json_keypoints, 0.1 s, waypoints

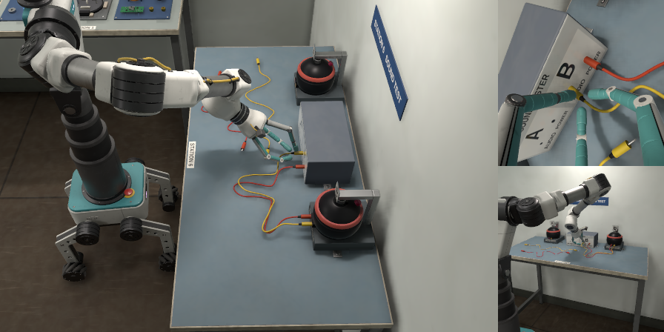R 675 -292 49, 71 -10 -70, -69 10 -71, 21, tips 0 -15 199, 15 10 200, -15 10 200. Base. Camera 443 -1214 1128, 7 63 -77, 99 -11 0
{"arm": {"points": [589.6, -279.5, 133.0, 688.8, -293.9, 63.8, 660.3, -289.8, 34.4], "thumb": [0.0, -14.8, 199.3], "index": [15.2, 9.7, 200.1], "middle": [-15.2, 10.0, 200.2]}, "base": [0.0, 0.0, 0.000]}

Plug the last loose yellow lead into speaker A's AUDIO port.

{"arm": {"points": [571.8, -278.1, 160.4, 669.6, -292.4, 89.8, 643.8, -288.7, 63.2], "index": [13.9, 8.5, 199.9], "middle": [-12.5, 7.4, 199.3]}, "base": [0.0, 0.6, 0.000]}
